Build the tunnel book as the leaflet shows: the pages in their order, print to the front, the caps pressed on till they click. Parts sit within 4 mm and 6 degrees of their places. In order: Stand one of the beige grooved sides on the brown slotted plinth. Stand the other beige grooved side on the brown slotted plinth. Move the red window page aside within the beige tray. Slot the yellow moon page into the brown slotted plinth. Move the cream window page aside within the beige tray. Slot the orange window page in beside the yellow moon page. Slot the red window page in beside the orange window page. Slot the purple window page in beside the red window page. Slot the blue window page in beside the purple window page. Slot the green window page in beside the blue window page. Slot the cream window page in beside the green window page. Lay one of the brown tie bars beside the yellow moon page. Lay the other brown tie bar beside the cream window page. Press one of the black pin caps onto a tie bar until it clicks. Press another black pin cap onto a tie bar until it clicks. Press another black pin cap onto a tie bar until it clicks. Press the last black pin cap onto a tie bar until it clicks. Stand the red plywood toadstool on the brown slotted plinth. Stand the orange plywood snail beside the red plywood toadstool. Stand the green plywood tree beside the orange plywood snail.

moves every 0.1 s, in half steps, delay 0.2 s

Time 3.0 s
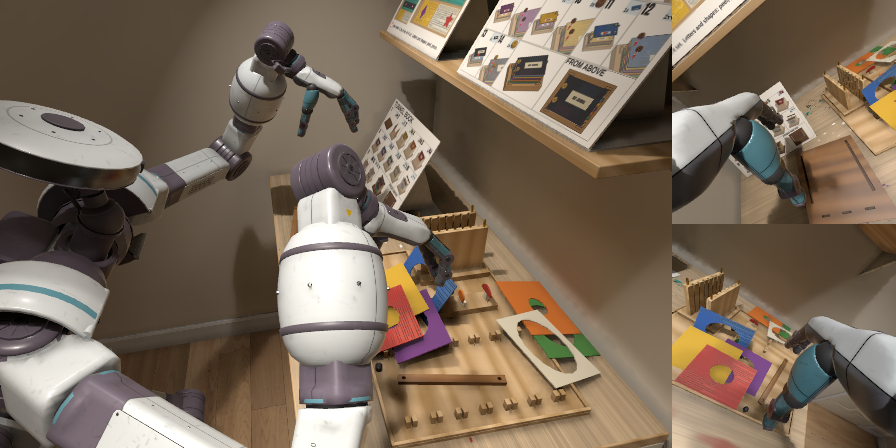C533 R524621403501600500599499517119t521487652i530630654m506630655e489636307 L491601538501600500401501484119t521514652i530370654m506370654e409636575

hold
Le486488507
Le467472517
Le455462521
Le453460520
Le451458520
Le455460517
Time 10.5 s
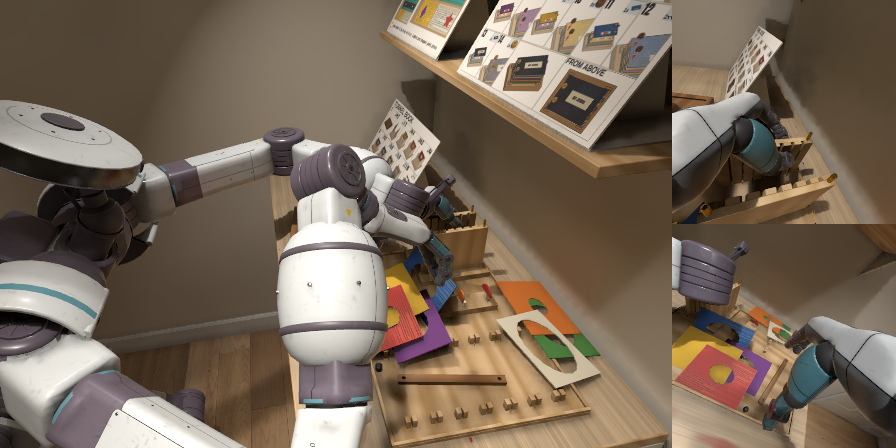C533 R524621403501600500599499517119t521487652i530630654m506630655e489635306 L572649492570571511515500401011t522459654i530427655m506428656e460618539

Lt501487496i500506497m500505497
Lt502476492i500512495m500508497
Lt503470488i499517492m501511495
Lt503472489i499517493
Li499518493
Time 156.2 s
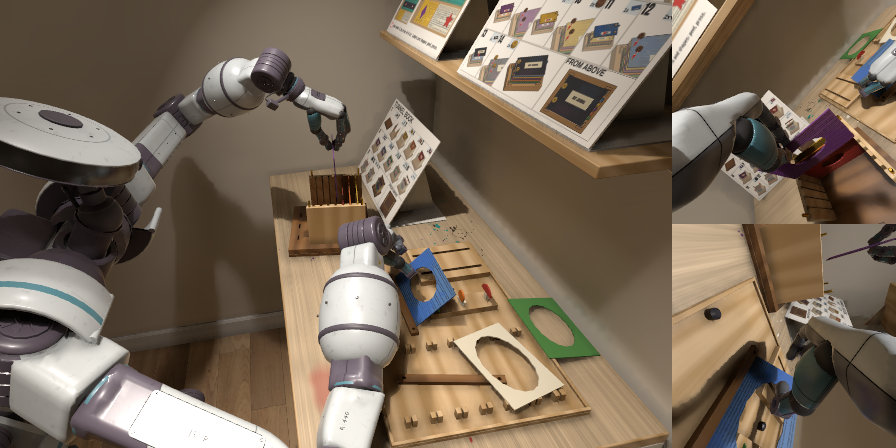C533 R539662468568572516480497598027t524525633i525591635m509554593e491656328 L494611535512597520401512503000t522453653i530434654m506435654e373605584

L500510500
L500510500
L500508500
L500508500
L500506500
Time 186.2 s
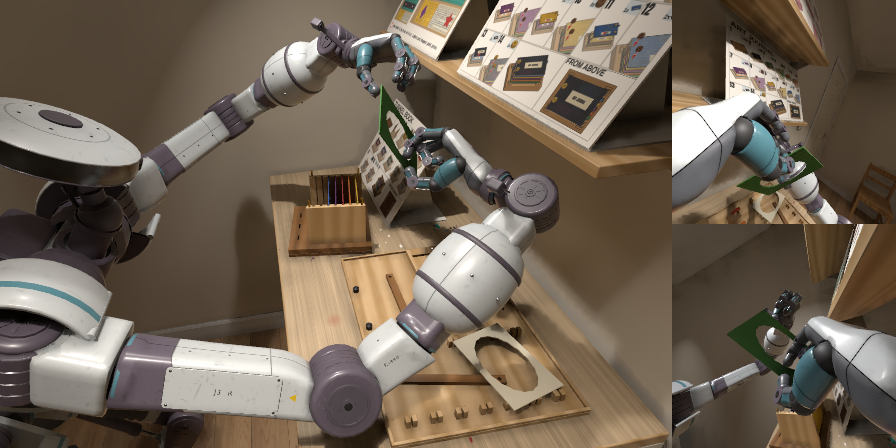C533 R532588451413535535507438578008t524537633i527574636m509556579e498651368 L524555471501544410413544521029t521467653i530417654m505417654e415603573

L500510478
L499506487
hold
hold
Lt500499500i500501500m500501500
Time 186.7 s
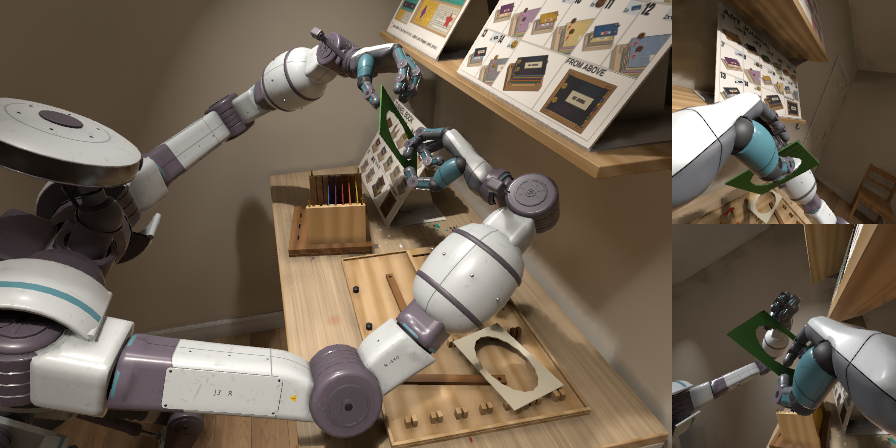C533 R532588451413535535507438578008t524537633i527574636m509556579e498651368 L524558465501543410412544520029t521467653i530417654m505417654e416603573

Lt500496500i500504500m500505500
hold
Li500504500m500505500
Lt500497500i500504500m500505500
Li500504500m500505500
Lt500497500i500504500m500505500
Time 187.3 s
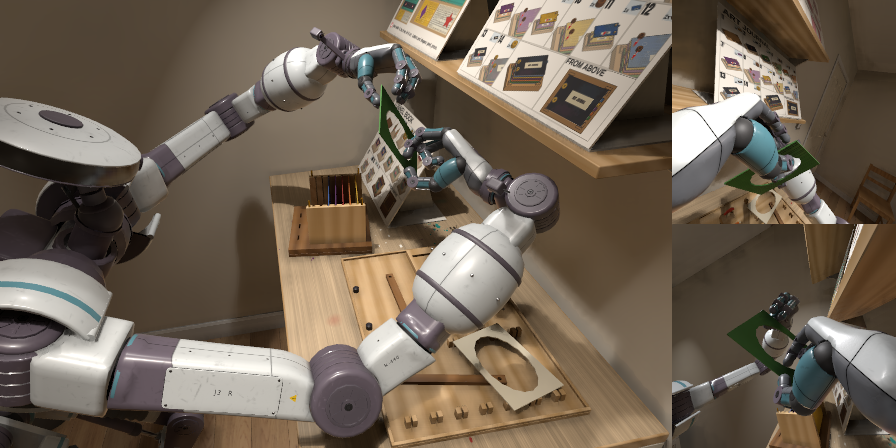C533 R532588451413535535507438578008t524537633i527574636m509556579e498651368 L524558465501543410412544520020t521463653i530422654m506423654e416603573

Lt500497500i500504500m500505500
Lt500497500i500504500m500505500
Lt500497500i500505500m500505500
Lt500497500i500505500m500505500
Lt500497500i500505500m500504500
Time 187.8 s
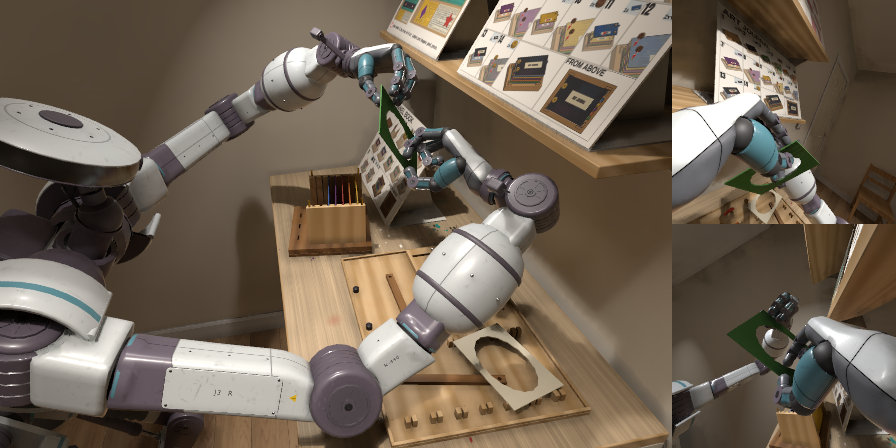C533 R532588451413535535507438578008t524537633i527574636m509556579e498651368 L524558465501543410412544520009t522459653i530428655m506431654e416603573

Lt500497501i500505500
Lt500497501i500504500
Lt500498500
Lt500496498i500503499m500503499
Lt501491496i499506497m501505498
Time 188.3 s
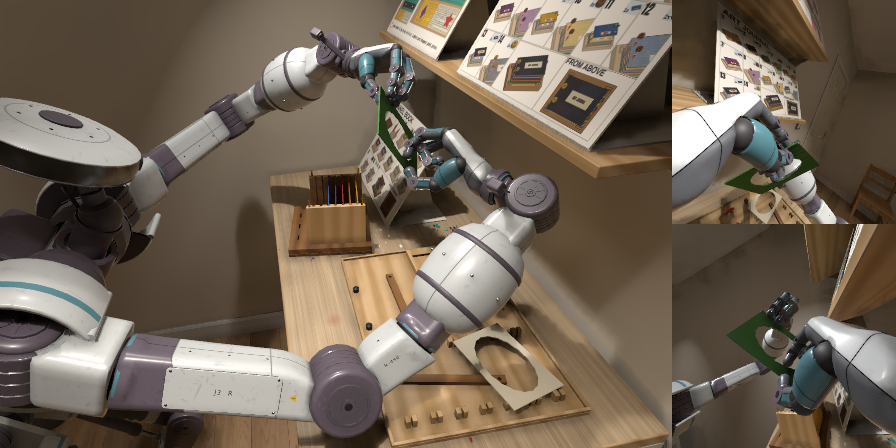C533 R532588451413535535507438578008t524537633i527574636m509556579e498651368 L524558465501543410412544520001t522455654i530435655m505434655e416603573

Lt501486495i499508496m501506497
Lt501487496
Lt501487496
hold
Rt501504499i501495498
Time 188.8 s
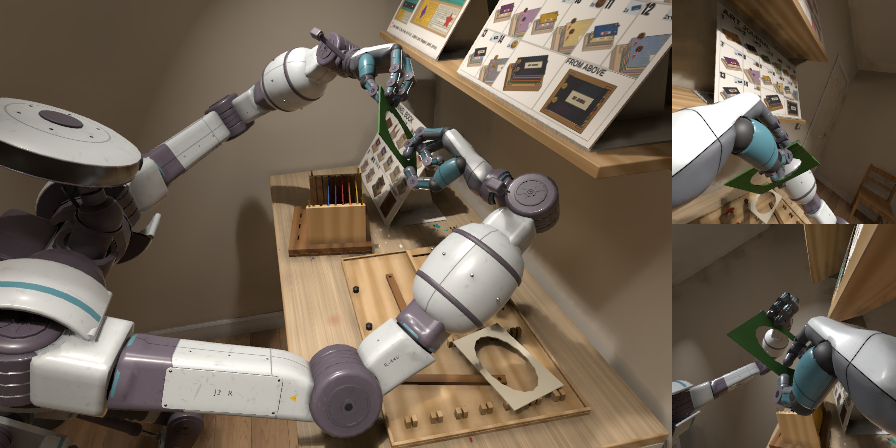C533 R532588451413535535507438578008t524537633i527575636m509556579e498651368 L524558465501543410412544520000t522454653i529436654m506436654e416603573

Rt500501499i500498499
Rt500499500i500501500
hold
Rt500498500i500502500
hold
Rt500496500i500503500
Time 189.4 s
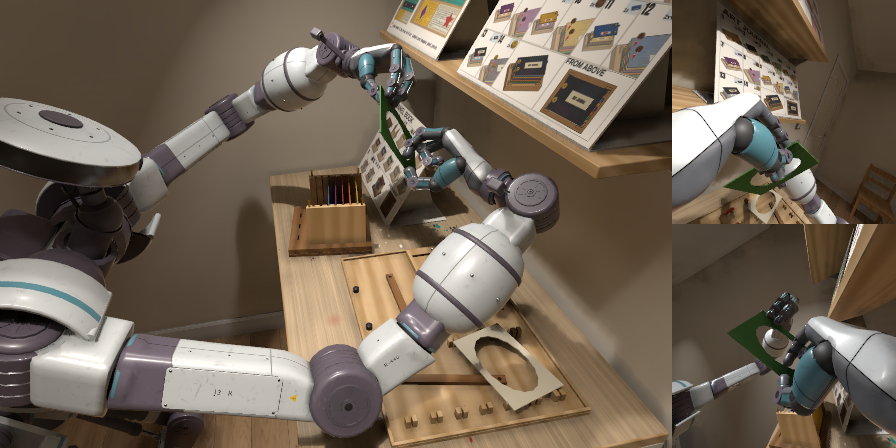C533 R532588451413535535507438578010t524536633i526576636m509556579e498651368 L524558465501543410412544520000t522454653i529436654m506436654e416603573

Rt500494500i499508499m500499504
Rt500493501i499509499m500500507
Rt500496500m500500507
Rt500499500m500500507
Rt500502500m500499506
R503498499m500499505
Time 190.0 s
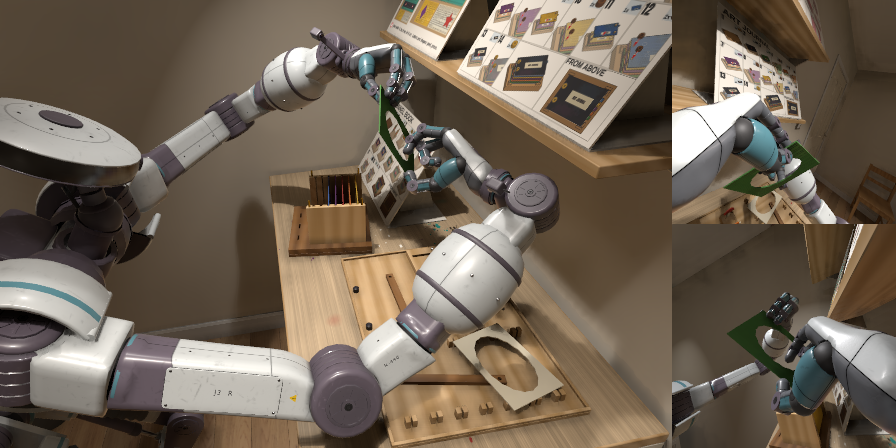C533 R532588451413535535507438578021t524529633i526585635m509555586e498651368 L524558465501543410412544520000t522454652i529436654m506436654e416603573

R518492492m500500503
R536488484499502497500t500501500i500498500m500500502 L499502502502500501500
R548500472493508495500t500505500i500495500e512458475 L490512513507496503500
R547518458486516492500e509470444 L476526527516492504500
R537546446477528489500e500502412 L462540543526488504500
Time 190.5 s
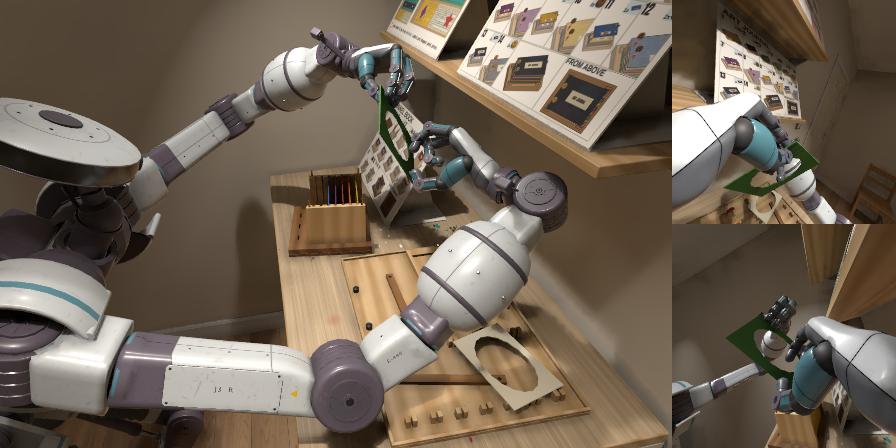C533 R537587448414536536507438578019t524531633i525585635m509554593e500644366 L524559465501544410412543520000t522454652i529436654m506436654e415602574

R526568439470536484500t500499499e489524390 L451550554535484505500
R521580435466540482500t500501499i500497499m500500497 L445560562540480507500
R521582437464540482500t500499500i500499500m500500501 L442564565542480508500
R522582440464540482500t500499500m500500501 L443566568544480509500
R522582440465540480500t500501501i500501501 L444566566545482507500
